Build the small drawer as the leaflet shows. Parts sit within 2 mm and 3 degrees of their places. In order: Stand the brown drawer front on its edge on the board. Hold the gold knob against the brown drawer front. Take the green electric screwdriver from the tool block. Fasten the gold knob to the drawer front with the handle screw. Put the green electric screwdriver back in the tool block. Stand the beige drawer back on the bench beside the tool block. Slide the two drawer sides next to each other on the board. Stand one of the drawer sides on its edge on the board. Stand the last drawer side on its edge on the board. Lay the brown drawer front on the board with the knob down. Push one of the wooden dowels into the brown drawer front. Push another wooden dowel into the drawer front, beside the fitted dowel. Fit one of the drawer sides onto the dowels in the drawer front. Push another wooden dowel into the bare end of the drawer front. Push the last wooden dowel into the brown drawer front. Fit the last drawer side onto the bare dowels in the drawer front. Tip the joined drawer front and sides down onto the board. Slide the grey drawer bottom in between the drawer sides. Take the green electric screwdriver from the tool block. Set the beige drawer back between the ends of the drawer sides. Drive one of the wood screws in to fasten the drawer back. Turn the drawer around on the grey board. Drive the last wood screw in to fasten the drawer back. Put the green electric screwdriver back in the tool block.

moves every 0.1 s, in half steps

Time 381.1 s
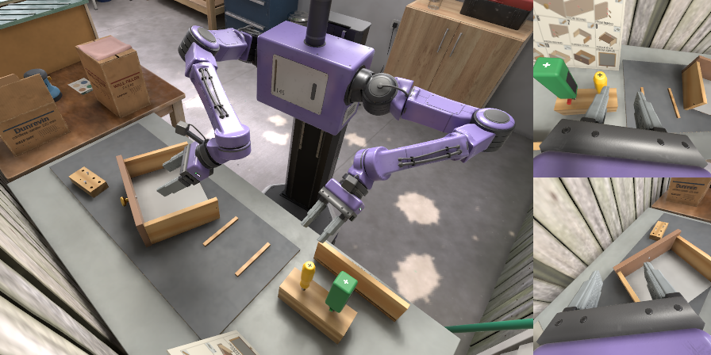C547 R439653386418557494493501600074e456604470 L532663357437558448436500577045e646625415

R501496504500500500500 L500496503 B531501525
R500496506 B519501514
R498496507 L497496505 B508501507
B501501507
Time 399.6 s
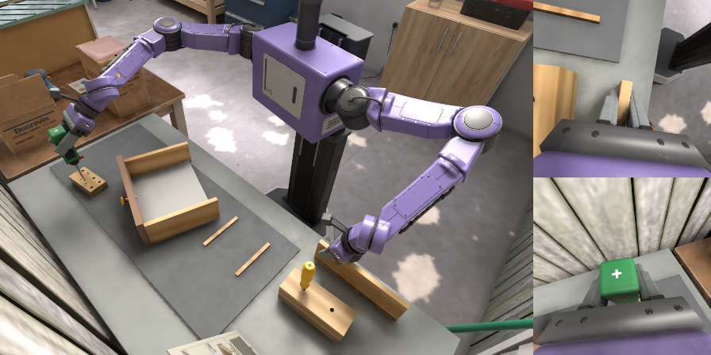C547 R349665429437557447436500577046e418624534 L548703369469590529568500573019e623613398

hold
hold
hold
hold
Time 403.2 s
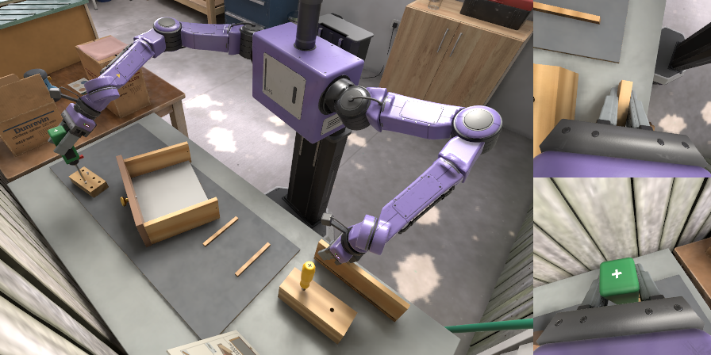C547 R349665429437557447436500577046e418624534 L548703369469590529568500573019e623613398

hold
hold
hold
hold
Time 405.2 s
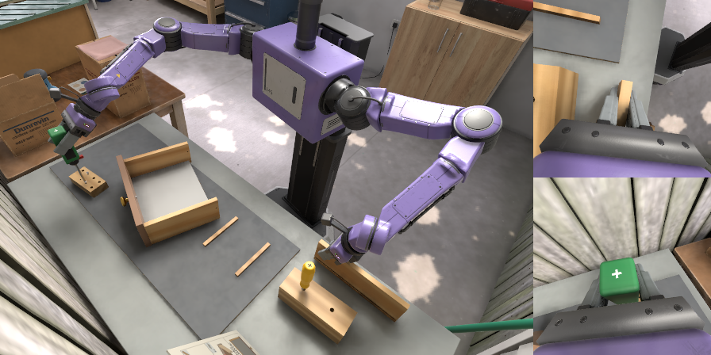C547 R349665429437557447436500577046e418624534 L548703369469590529568500573019e623613398

R499496502 L500490500
R499490502 L497478501
R499474502 L489460508
R500458500 L476450519e503484511
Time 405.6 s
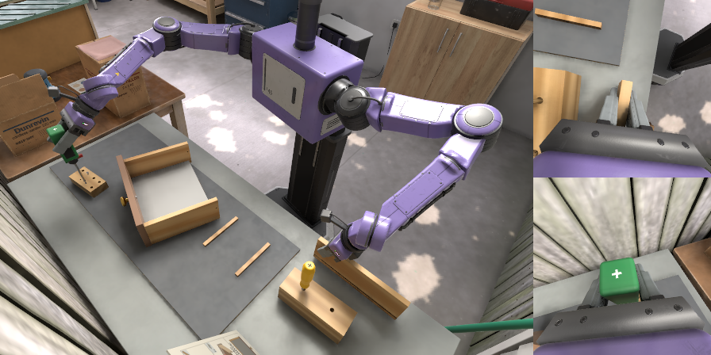C547 R349663429437558448436500577046e418623534 L546699370469590529568500574019e623612399

R502442501 L453448535500502500500
R502434505 L432454551500504500500
R499436522498504495500 L415466562
R497444546495508488500 L406478569500506500500e476528457
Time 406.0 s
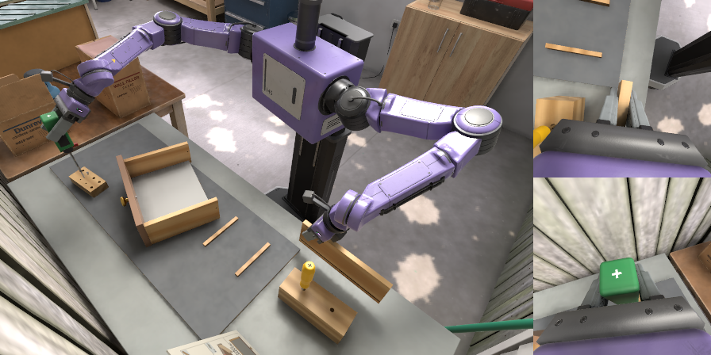C547 R349652431437558448437502578046e418619536 L533691379469591529569500572019e622612398

R494462579493516480500 L402488576500506500500e464534445
R494478604492520473500 L401494577499506502500e454544440
R500494617491524467500 L405498582499506502500e449554439
R509504618489524466500 L409498584499506502500
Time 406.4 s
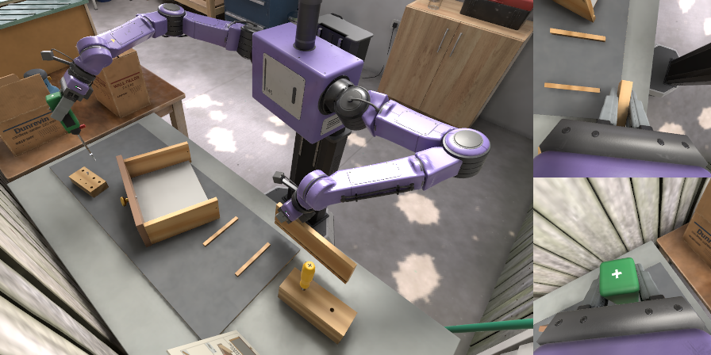C547 R348648450442566453449516585046e419617548 L515690393471590531572500569019e614620387

R521512613487526465500 L413498589500508500500
R530518606488526464500 L417500594500508500500
R537522601488528464500 L420500597497508501500
R542526597489526462500 L423500599497508501500e394582456
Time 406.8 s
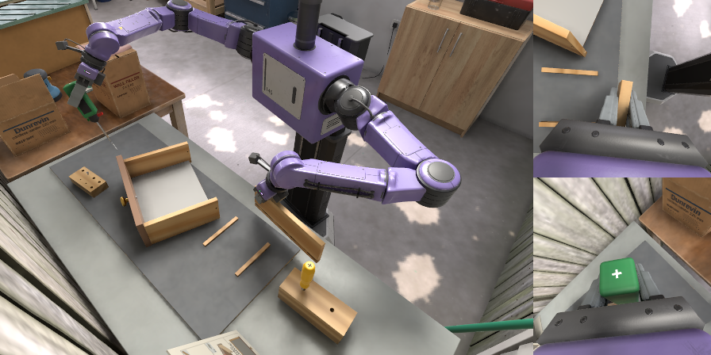C547 R353651467449574456466530589046e423618563 L502691408472591532575500566019e600634376

R549532592491526463500 L426500598499510502500e385584467
R553536585489526462500 L426500598500510500500
R559540579488528464500 L425502600500510500500
R562544577488528464500 L423502599500510500500
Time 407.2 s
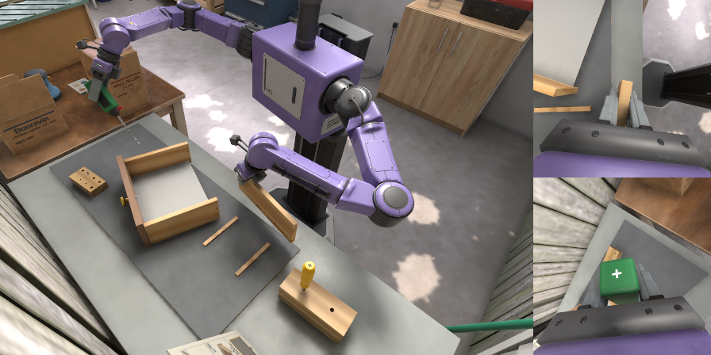C547 R363658484460582458493543590046e429622576 L486691429475591534579500561019e577649371

R564546573488528464500 L425502600500512500500
R562548569489526462500 L424502597499512502500e364540522
R559552566489526462500 L423504596499512502500
R557556562489526462500 L418506592499512502500
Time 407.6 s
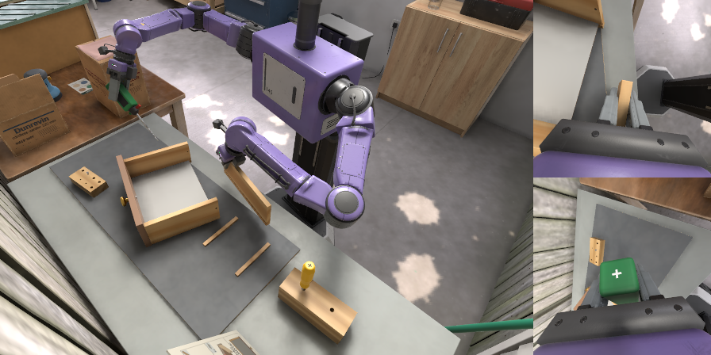C547 R374667497473586458518548586046e437627587 L471692447477591536584500555019e552656374

R556560559489526462500 L412506586500512500500
R555560556489526462500 L409506580500510500500
R555560554488526464500 L407508572500510500500e394506562
R556560552490528465500 L411508565499508502500e407502563
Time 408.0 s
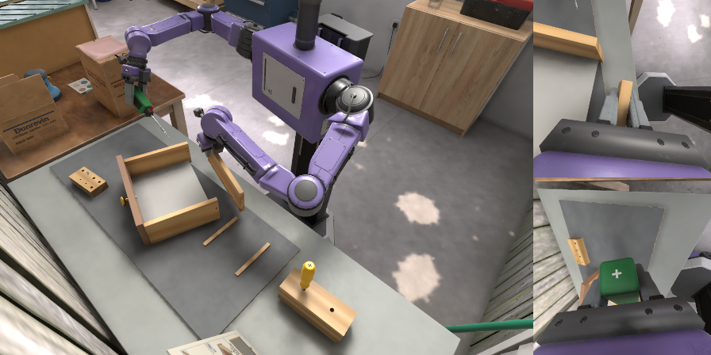C547 R383677506484588455540547579046e445631595 L457693460479591537587500549019e530658384

R553560548490526465500 L429506549499506502500e427500556
R551560545490526465500 L451502534499504502500
R547560538490524465500e536506522 L475500516
R546560533489524466500e531502518 L491500504
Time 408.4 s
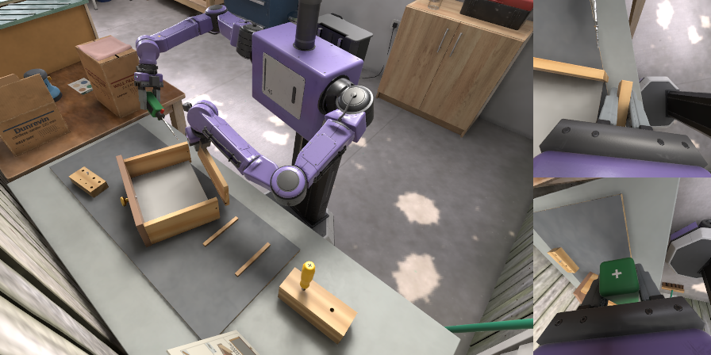C547 R392689514496587451563540567046e453634600 L446694468480591537589500546019e519658392

R542560531489524466500
R541558530489524466500
R541558530491524467500 L501500498498500499500
R537554528492522470500
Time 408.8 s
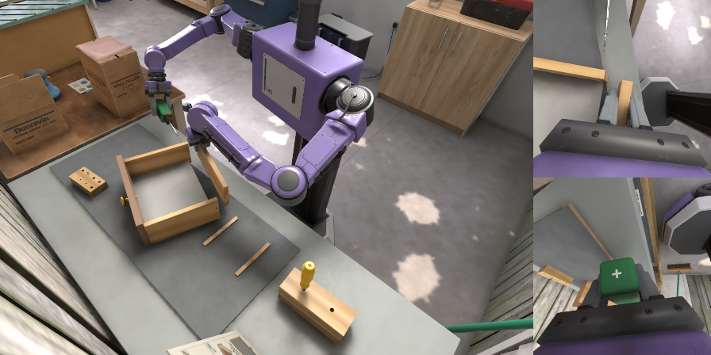C547 R400702520507583445581527552046e458635603 L446694467480590538589500546019e519658392

R529542521492518477500
R522528515495512484500
R512512507498506492500
hold
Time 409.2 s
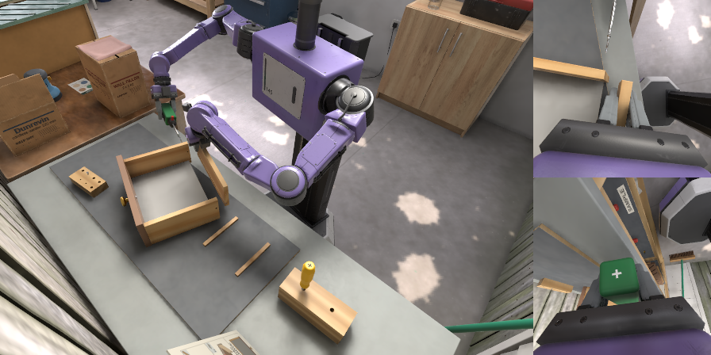C547 R404707523511581442587521545046e461636604 L446694467480591537589500546019e519658392

R502498501498500499500
hold
L503498499498500499500
hold
L501502498
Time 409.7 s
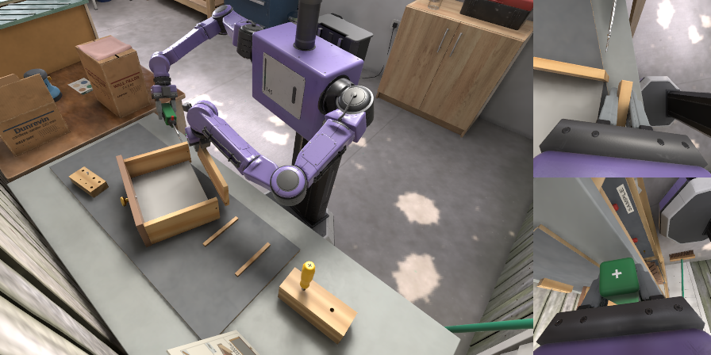C547 R404707523511580441587521545046e461636604 L446694467480591537589500546019e519658392

L497506498
L493514496
L491518495
L491522495
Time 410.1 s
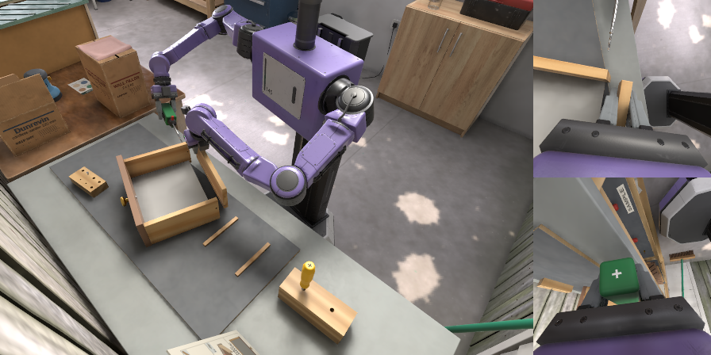C547 R404707523511580441587521545046e461636604 L444697467480591537589500546019e519659392

L491520495500502500500
L493516496
L495510497
L499506497498500499500
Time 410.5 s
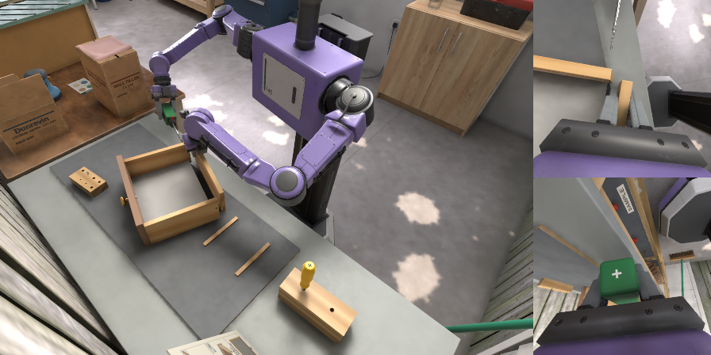C547 R404707523511580441587521545046e461636604 L443700466481591538589500546019e519660393

L501502498
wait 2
L497496498
L493496496500502500500
L490496494500504500500
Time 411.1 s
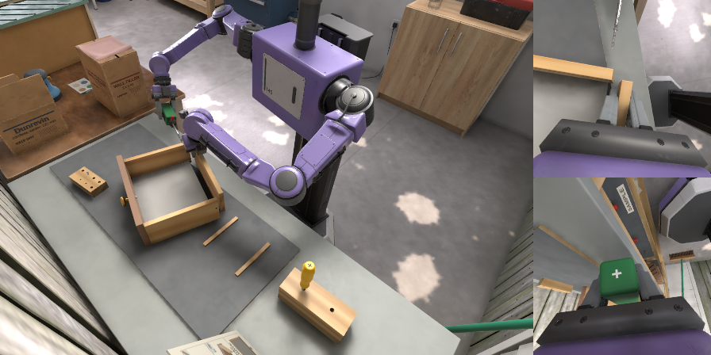C547 R404707523511580441587521545046e461636604 L442700466481591538589500545019e519660393

L491496492500504500500
L492498493498504499500
L496498495498504499500
L498500495
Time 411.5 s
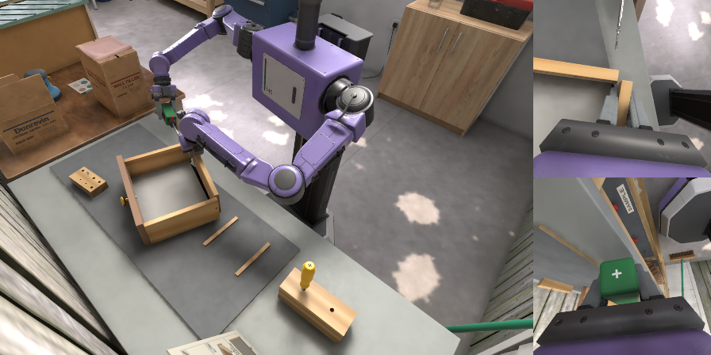C547 R404707523511580441587521545046e461636604 L441700465482591539590500543019e518659394

L501502494499502502500
L502502492
L501502494500500500500
L497502494500498500500
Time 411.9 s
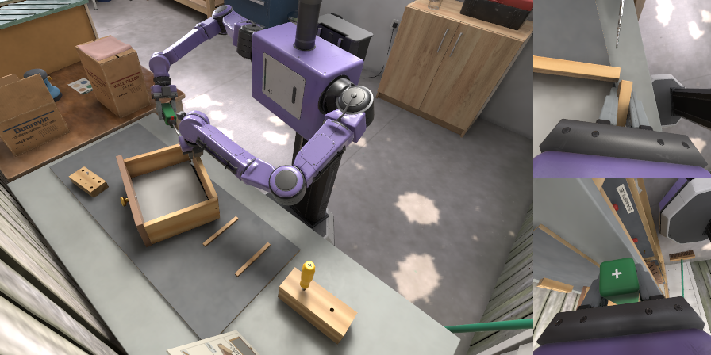C547 R404707523511580441587521545046e461636604 L441701464482590539591500542019e519659393

L492502493500496500500
L489500491500494500500
L489500491500494500500
L489500491
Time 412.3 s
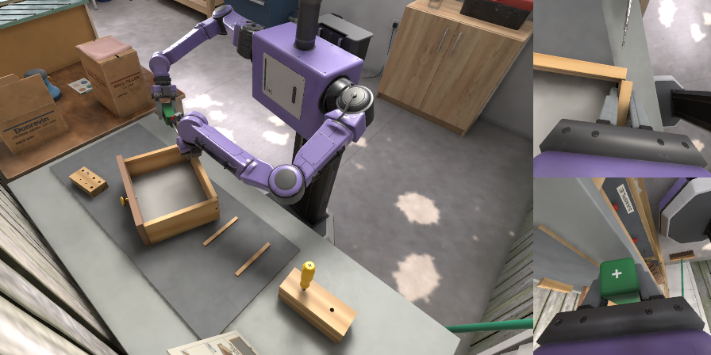C547 R404707523511580441587521545046e461636604 L439701463481590538590500545019e518659394

L491500492
L490500494
L493500496
L495500497
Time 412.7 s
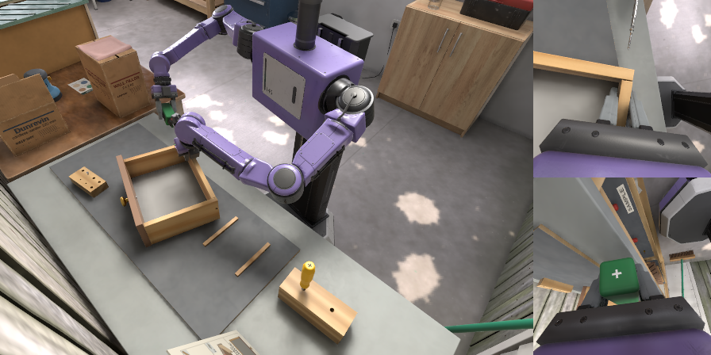C547 R404707523511580441587521545046e461636604 L437701462481590538589500546019e517659394

hold
hold
hold
R504498493
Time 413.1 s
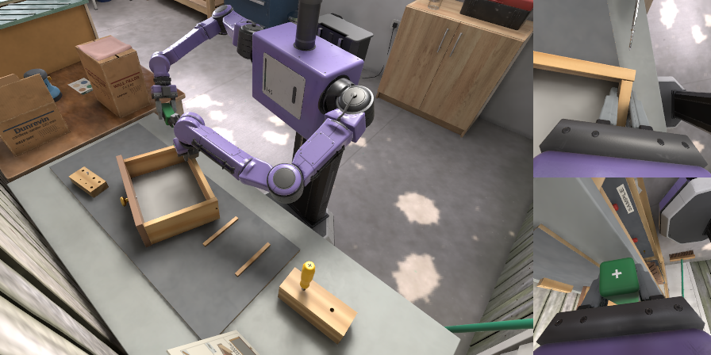C547 R404707523511580441587521545046e461636604 L437701462481590538589500546019e517659394

R507498488
R513496477498500499500
R516496472
R517496470
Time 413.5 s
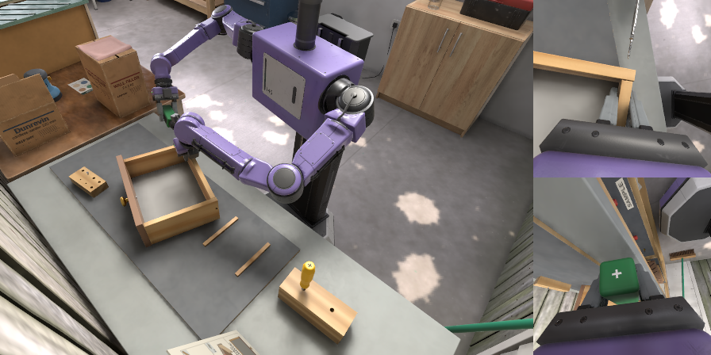C547 R406707520511580441587521545046e460636603 L437701462481590538589500546019e517659394

R515496474
R511496481
R507496488
R503498495
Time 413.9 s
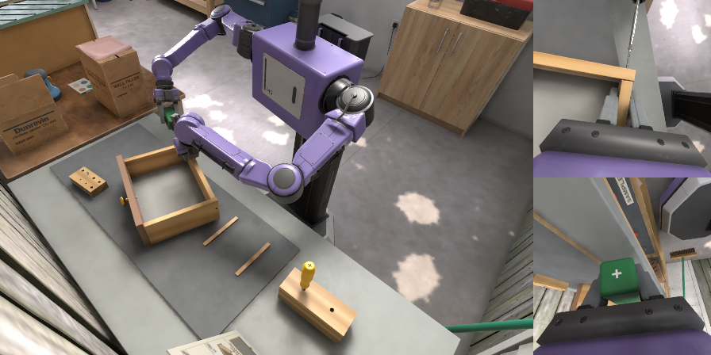C547 R408706515511580441587521545046e459636603 L437701462481590538589500546019e517659394

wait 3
L502500501
hold
hold
L504500500
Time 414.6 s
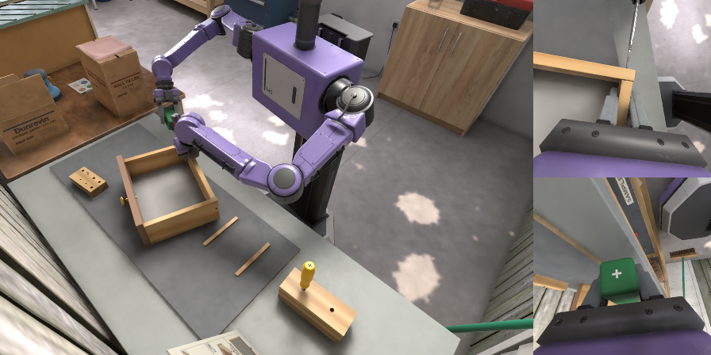C547 R408707515511580441587521545046e459636603 L437701462480590538589500546019e517659394

hold
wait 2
R503498499
R504498500
hold
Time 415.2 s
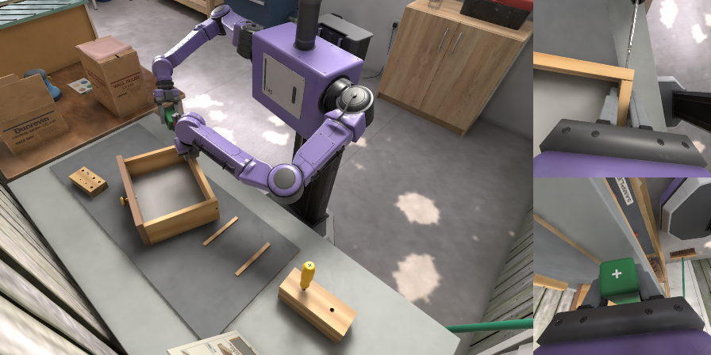C547 R408707515511580441587521545046e459636603 L437701462480590538589500545019e517659394

R503496502
R503496502
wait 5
R501498498
hold
hold
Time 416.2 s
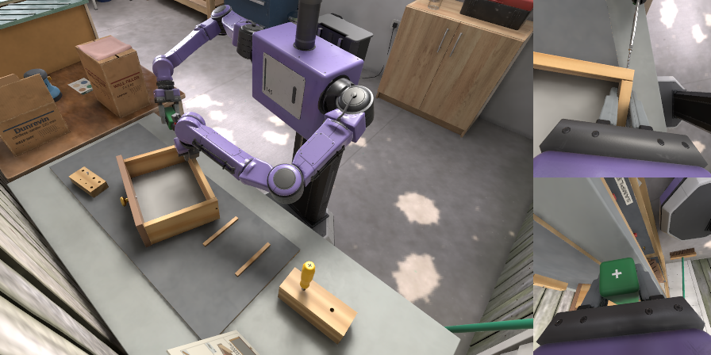C547 R408707516511580441587521545046e460636603 L437701462480590538589500545019e517659394

R501496498
R502496497
R503498495
R504498493
R506498490
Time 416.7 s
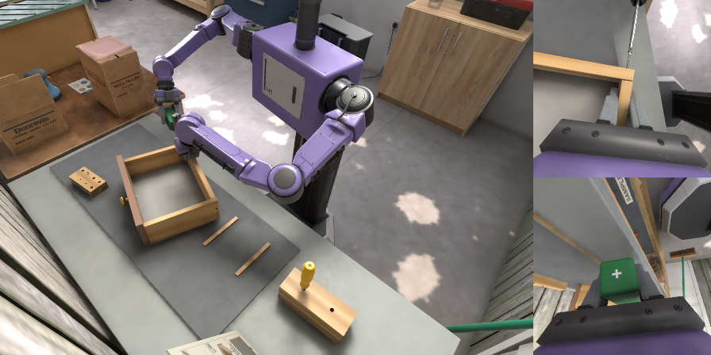C547 R409707515511580441587521545046e459636603 L437701462480590538589500545019e517659394

R508496486
R509498484
R509498484
hold
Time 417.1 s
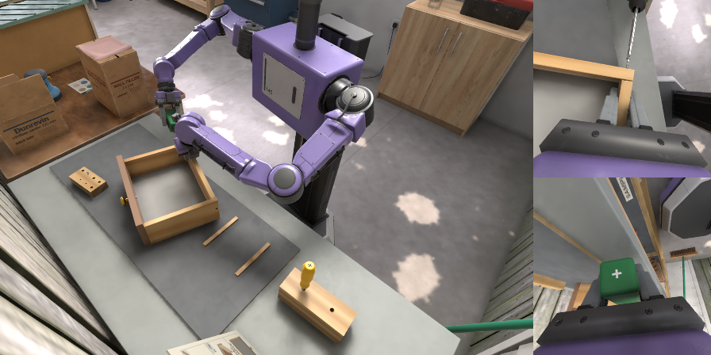C547 R410707512511580441587521545046e458636603 L437701462480590538589500545019e517659394

hold
hold
R502496497
R504496493
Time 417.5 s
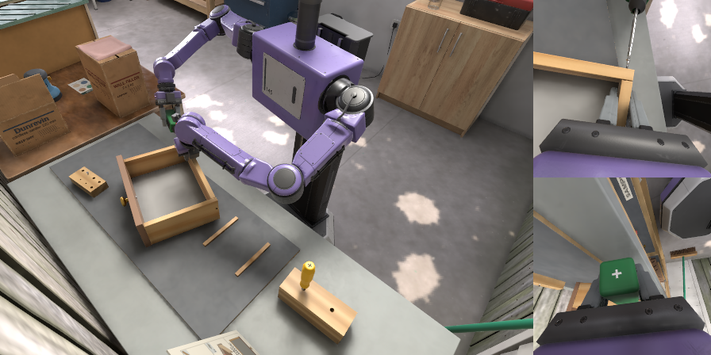C547 R410707511511580441587521545046e458636603 L437701462480590538589500545019e517659394

R506498490
R509498489
R509498489
R506496490
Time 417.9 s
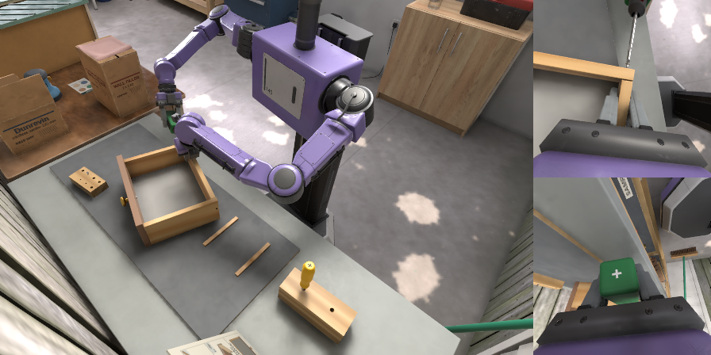C547 R411707510511580441587521545046e458636602 L437701462481590538589500545019e518659394

hold
hold
hold
R507498492
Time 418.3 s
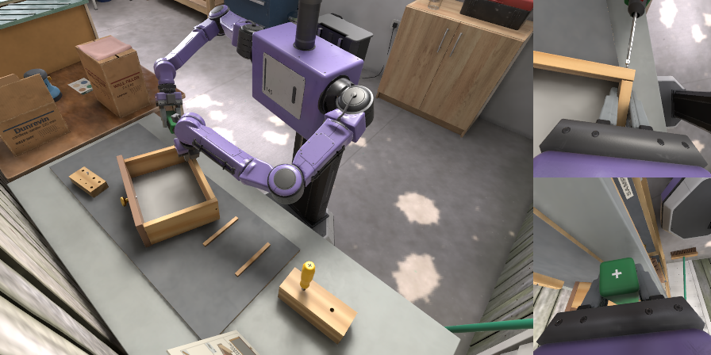C547 R411707510511580441587521545046e457636602 L437701461481590538589500545019e518659394

R508498491
R510498487
R511498485
R511496485
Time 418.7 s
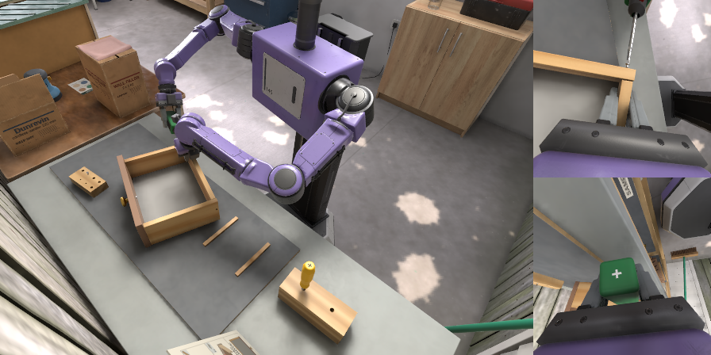C547 R412707509511580441587521545046e457636602 L437701461481590538589500545019e518659394

R511498485
R509498484
R509498484 L498500508
R509498484
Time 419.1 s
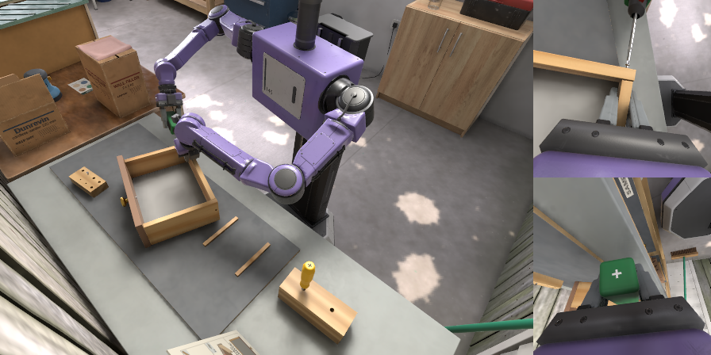C547 R412707509511580441587521545046e457636602 L438701461481590538589499545019e518659394

R512498484
hold
hold
R511498485
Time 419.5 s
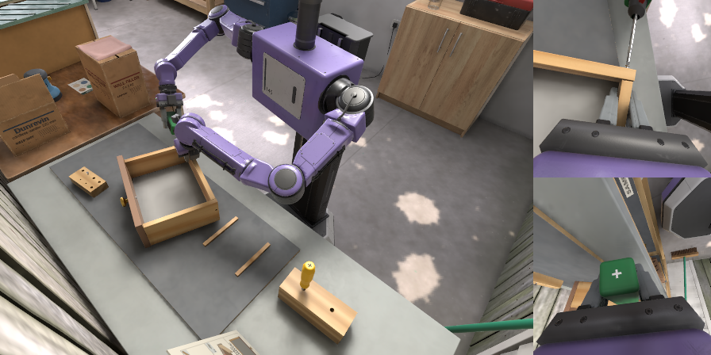C547 R412707508510580441587522545046e457636602 L438701461481591538589499545019e518658394

R511498485
R511498485
R512498484
hold
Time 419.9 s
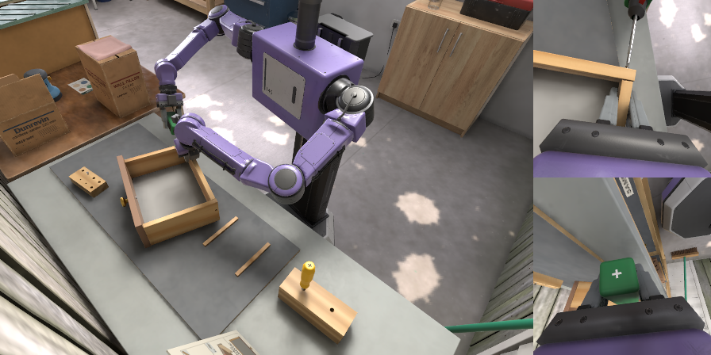C547 R412707508510580441587522545046e457636602 L438701461481591538589499545019e518658394

hold
R509498484 L497500510499500502500
R509498484
R511498485
